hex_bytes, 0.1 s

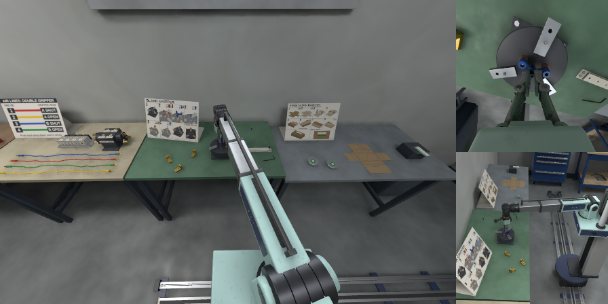R -46 706 772, 0 100 0, 90 0 44, 8. Base. Head -1 47. Camera 821, 0 73 68, 100 0 0

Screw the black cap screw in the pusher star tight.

800800800800800800C37800800800800800
